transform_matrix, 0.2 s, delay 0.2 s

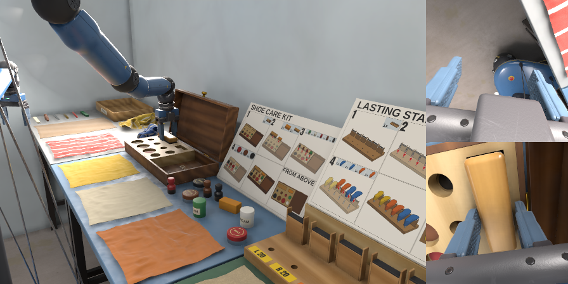R 665 -291 67, -1 -1 -100, 69 -72 0, 48. L 519 339 138, 0 0 -100, 0 -100 0, 94. Base. Camera -808 -805 548, 93 20 -31, 21 -98 0
right matrix: 0.725 0.689 -0.005 0.665 0.689 -0.725 -0.005 -0.291 -0.007 0.000 -1.000 0.067; gripper: 0.048
left matrix: 1.000 0.000 0.000 0.519 0.000 -1.000 0.000 0.339 0.000 0.000 -1.000 0.138; gripper: 0.094
base: 0.000 0.000 0.000

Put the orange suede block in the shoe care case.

right matrix: 0.725 0.689 -0.005 0.664 0.689 -0.725 -0.005 -0.291 -0.007 0.000 -1.000 0.067
